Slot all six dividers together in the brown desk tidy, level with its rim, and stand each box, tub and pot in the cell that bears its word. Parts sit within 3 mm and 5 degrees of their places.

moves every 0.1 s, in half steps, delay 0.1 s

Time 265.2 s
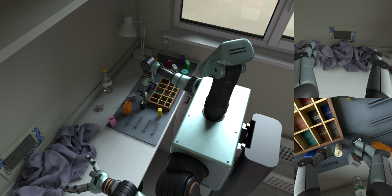C548 R498773503498600494433494426057t500462645i512537646m488537646e564719461 L427723347412519543544500590126t500575645i512426647m488426647e546731283

R413496430504516499500
R413496430503516500500
R413498430502516499500
R411498428503518497500
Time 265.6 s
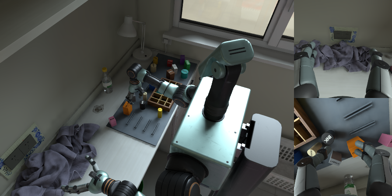C548 R478772489498600497425496434057t500462645i512537646m488537646e547723449 L427723347412519543544500590126t500575645i512426647m488426647e546731283

R411498428504518499500
R413498430503516500500
R413498430503516500500
R419506435502516499500
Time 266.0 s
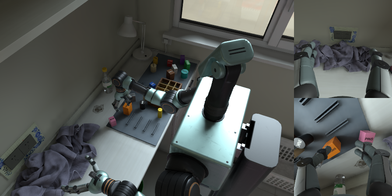C548 R459772474499600499417498444057t500462645i512537646m488537646e530719438 L427723347412519543544500590126t500575645i512426647m488426647e546731283

R428516443502514499500
R456532463
R482544484
R502532499
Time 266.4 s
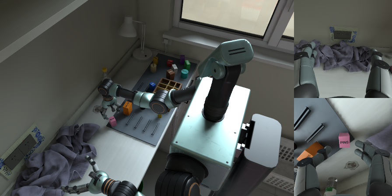C548 R444776463500600500412500452058t500462645i512537646m488537646e517711432 L427723347412519543544500590126t500575645i512426647m488426647e546731283

R504508502
hold
hold
R502498499
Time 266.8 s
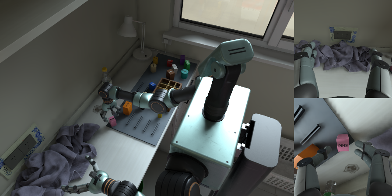C548 R444780463500600500412500452058t500462645i512537646m488537646e517711432 L427723347412519543544500590126t500575645i512426647m488426647e546730283

hold
R501506502t500505500i500495500m500495500
R501522502
R501532502500498500500t500505500i500495500
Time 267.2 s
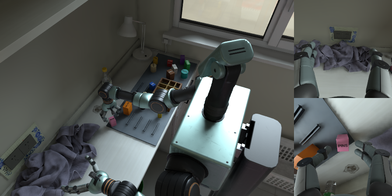C548 R444781463500600500412500452056t500463645i512536646m488536646e517710432 L427723347412519543544500590126t500575645i512426647m488426647e546731283

R502534499t500505500i500495500m500495500
R500524500t500505500i500495500m500495500
R502512499t500505500i500495500m500495500
Rt500505500i500495500m500495500
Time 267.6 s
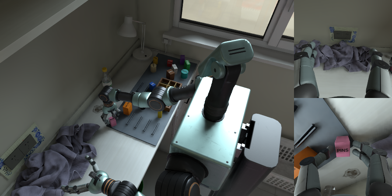C548 R443788463500600500413500451044t500470645i512530647m488530646e514707434 L427723347412519543544500590126t500575645i512426647m488426647e546731283

Rt500505500i500495500m500495500
Rt500505500i500495500m500495500
Rt500505500i500495500m500495500
R502486499t500499500i500495500m500495500
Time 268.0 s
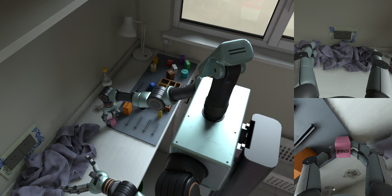C548 R443788463500600500413500451033t500475645i512525647m488525646e514707434 L427723347412519543544500590126t500575645i512426647m488426647e546730283

R502464499t500504498i500498499m500498499
R514442507501498502500t500509497i500495498m500496498
R532428520500494500500t500513496i500494498m500494498
R554424536500490500500i500493498
